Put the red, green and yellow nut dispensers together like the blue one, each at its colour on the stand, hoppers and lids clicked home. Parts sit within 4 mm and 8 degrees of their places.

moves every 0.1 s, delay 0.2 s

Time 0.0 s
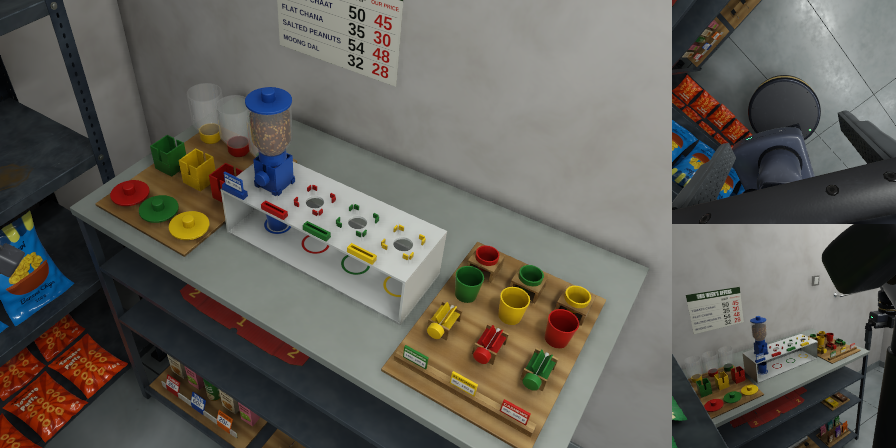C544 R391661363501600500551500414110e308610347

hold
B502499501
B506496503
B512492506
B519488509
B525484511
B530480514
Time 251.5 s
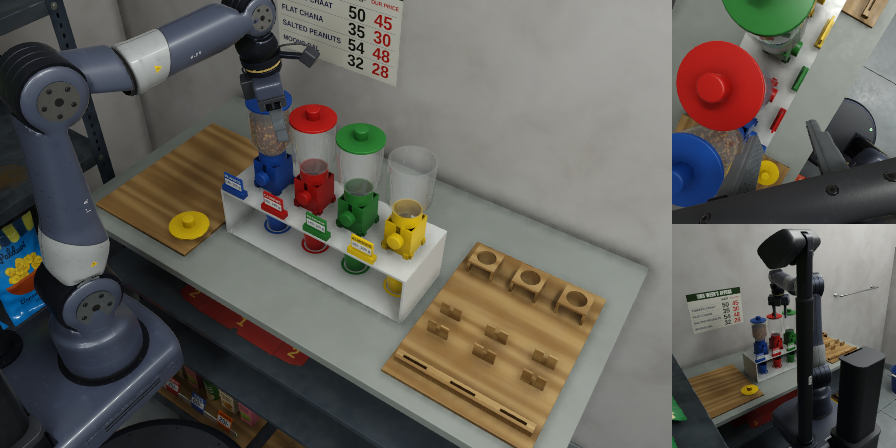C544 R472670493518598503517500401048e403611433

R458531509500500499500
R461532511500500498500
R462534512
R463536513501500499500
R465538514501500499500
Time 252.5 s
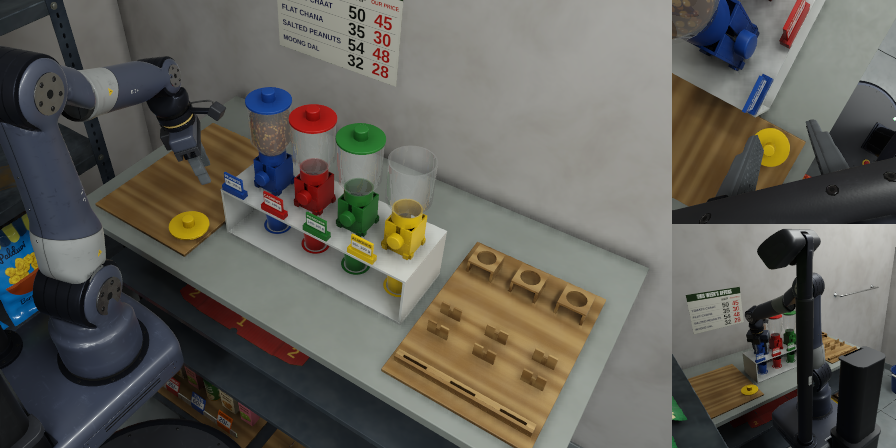C544 R432708507524597504516500401048e395610432

R476544516500500499500
R478545516500500499500
R481544514501500499500
R485540512
R491534508
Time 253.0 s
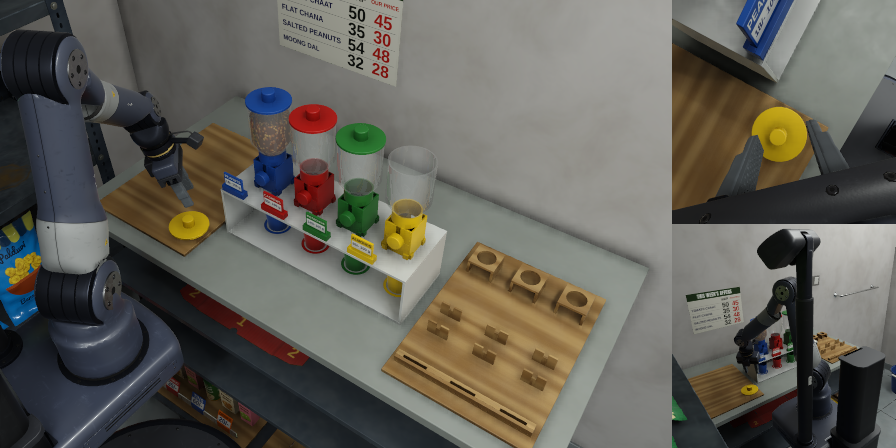C544 R418732516527596504516499401048e396614452

R496525504
R499514500
hold
R500500499
hold
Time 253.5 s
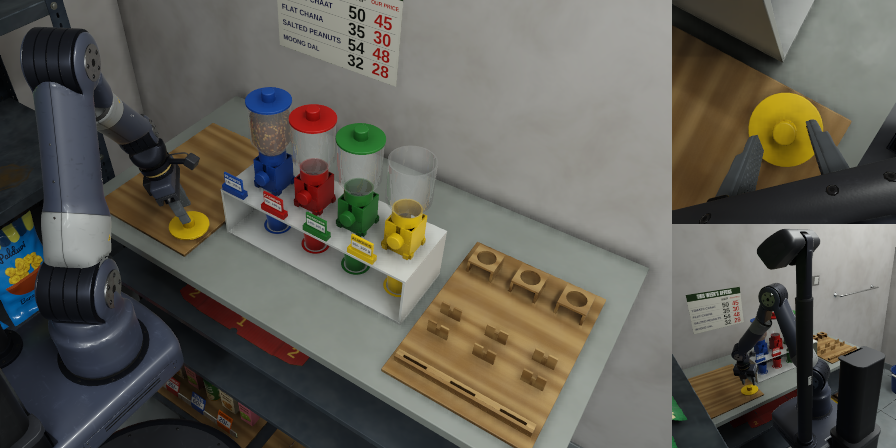C544 R415746519527596505516500401048e396620467

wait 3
R502499499
hold
hold
R501500500
R501504500
R501508500
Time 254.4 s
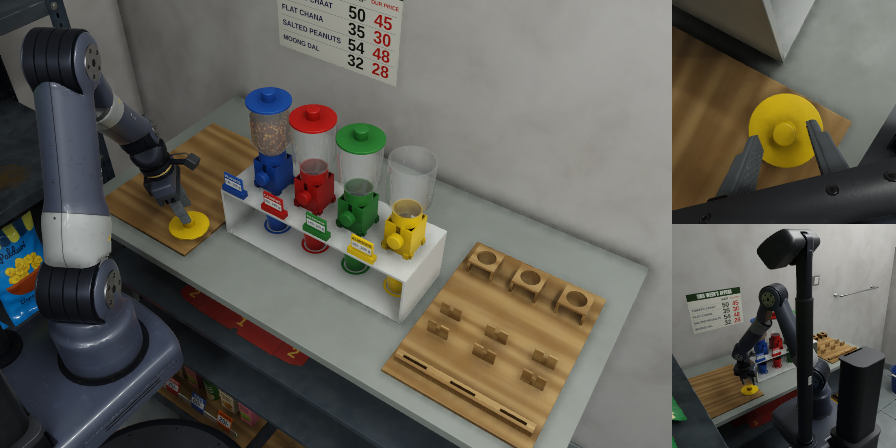C544 R415746519527596505516500401048e396620467

R501512500
R501514500
R500513500
R500510499
R500505499
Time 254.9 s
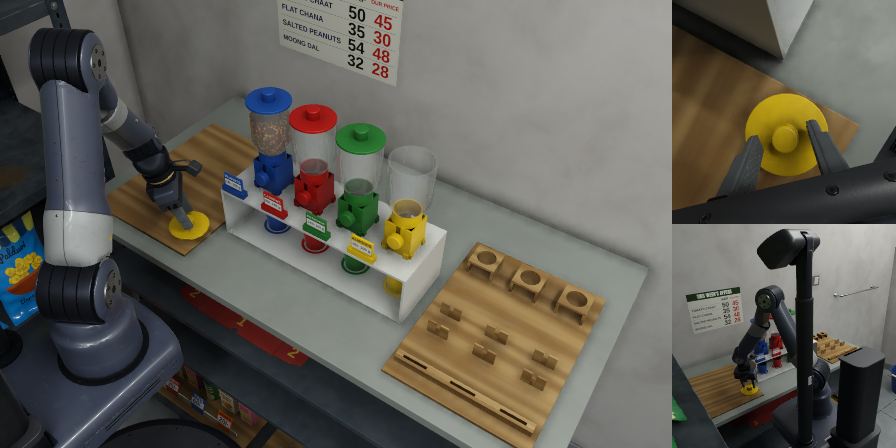C544 R415752520527596505516500401048e396623471

hold
hold
R501499499500500500466
hold
hold
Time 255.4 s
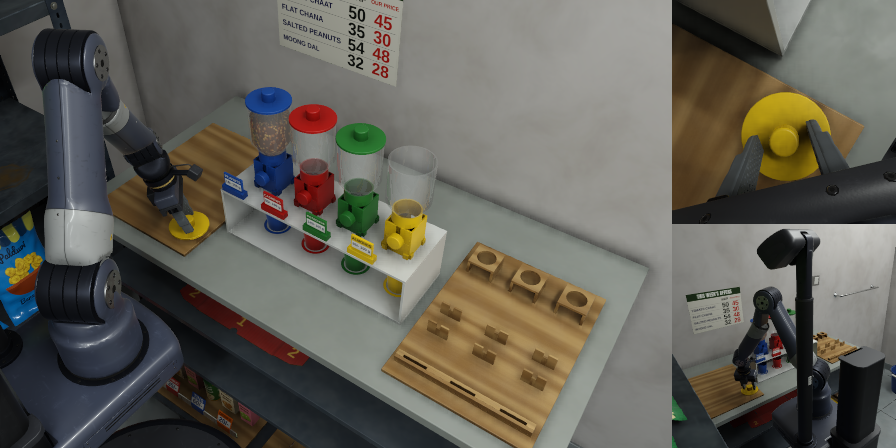C544 R415754520527596505516500401048e396624474

hold
R500500499
hold
R500498499
R500492499
R501483498
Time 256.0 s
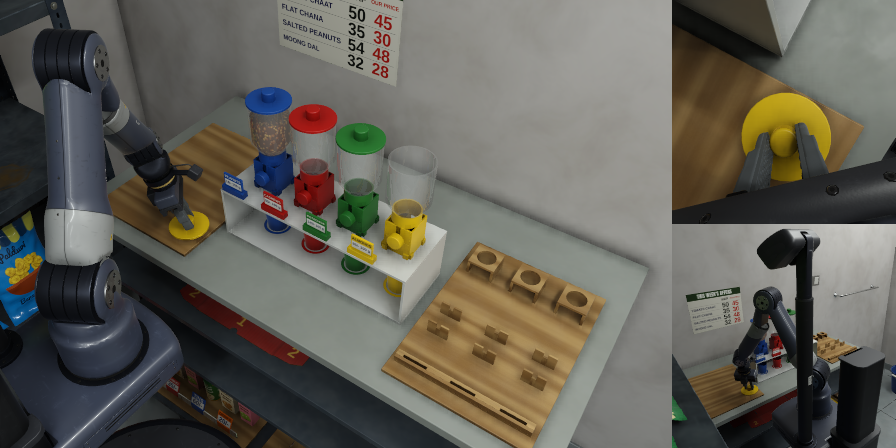C544 R415754519527596505516500401026e396624474

R505471494
R509461489
R514456484
R518454480
R522455477
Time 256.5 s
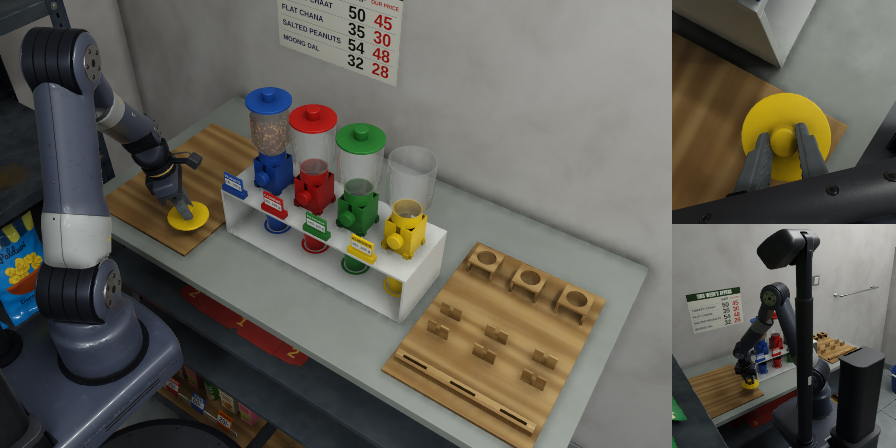C544 R417742517527596505516500401026e397618463

R524456477
R526457478
R527458478
R529459478
R531459478
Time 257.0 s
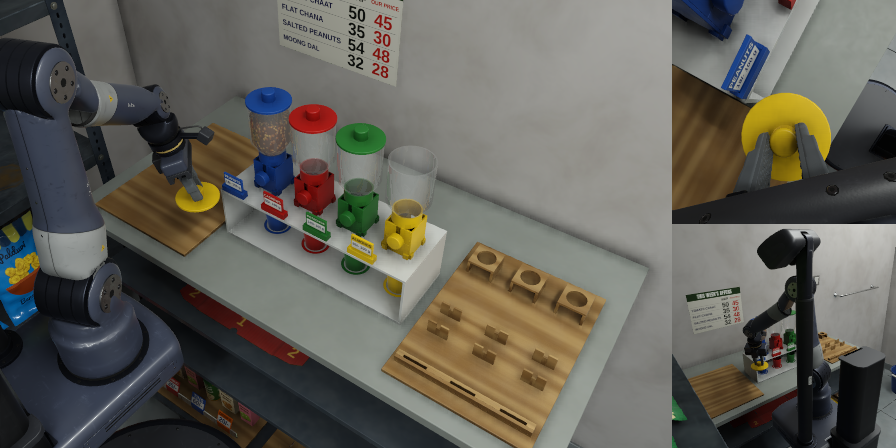C544 R428718506527596505517501401026e396611437

R532460478
R534462479
R535464481
R537464481
R538466482
